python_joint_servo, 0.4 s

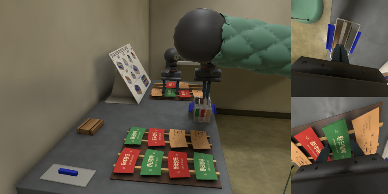R joints 90 63 -99 106 -93 82 -50, 743 -397 786, 0 0 -100, 100 6 0, 62. L joints 101 15 -101 116 96 -78 11, 557 -148 864, 0 0 -100, 100 2 0, 3. Torso joints 527. Base. Camera 609 868 1221, 20 -91 -35, -98 -22 0
right.servo_j([1.578, 1.098, -1.720, 1.855, -1.618, 1.424, -0.871])
right.gripper.move(0.062)
left.servo_j([1.769, 0.257, -1.755, 2.028, 1.676, -1.367, 0.195])
left.gripper.move(0.003)
torso.move(0.527)
base.move(0.000, 0.000, 0.000)

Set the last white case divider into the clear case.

right.servo_j([1.577, 1.098, -1.721, 1.855, -1.619, 1.423, -0.871])
right.gripper.move(0.050)
left.servo_j([1.739, 0.249, -1.796, 2.027, 1.627, -1.335, 0.205])
left.gripper.move(0.000)
